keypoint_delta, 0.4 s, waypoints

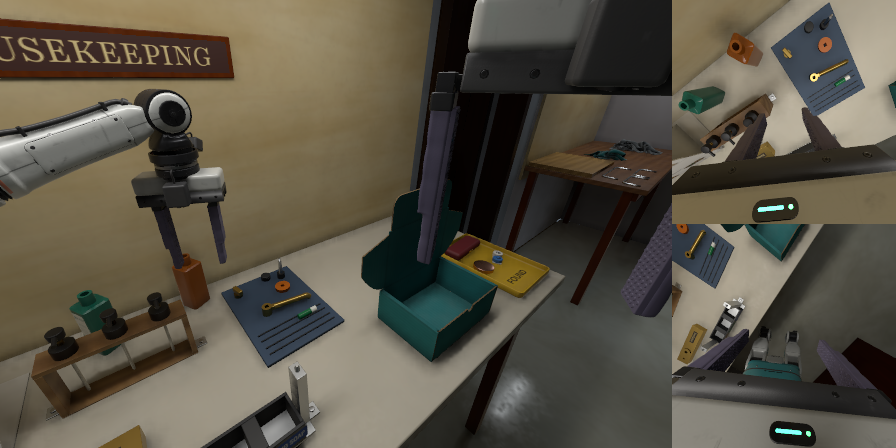R 141 125 177, 0 100 0, 90 0 -43, 128. L -256 302 453, 0 100 0, 98 0 22, 66. Base. Camera 518, 0 45 89, 100 0 0

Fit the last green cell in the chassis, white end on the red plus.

R500500500 L629586546491500524511501475 B500500500
